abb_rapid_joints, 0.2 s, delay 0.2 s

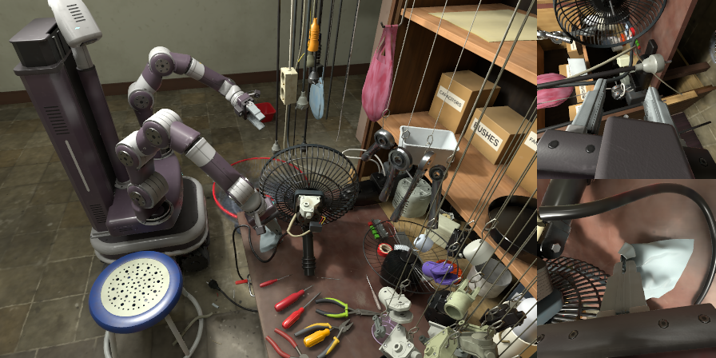R joints 34 0 38 93 37 30 -161, 462 -379 80, 49 3 -87, -86 -11 -50, 2. L joints 6 -6 33 100 -91 -60 -47, 490 37 240, 48 -82 -32, 6 39 -92, 50. Torso joints 79. Camera 280 -1108 915, 16 75 -64, 98 -20 0
T_ROB_R: MoveAbsJ [34.1,-0.4,38.2,93.1,37.3,30.1,-160.6], vmax, fine, tool0;
T_ROB_R: g_MoveTo 2.0;
T_ROB_L: MoveAbsJ [5.6,-5.8,32.6,99.9,-91.3,-59.5,-46.8], vmax, fine, tool0;
T_ROB_L: g_MoveTo 49.7;
Set_torso [79.2];

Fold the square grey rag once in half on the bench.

T_ROB_R: MoveAbsJ [33.6,-7.6,34.0,101.1,24.2,29.8,-147.1], vmax, fine, tool0;
T_ROB_R: g_MoveTo 0.0;
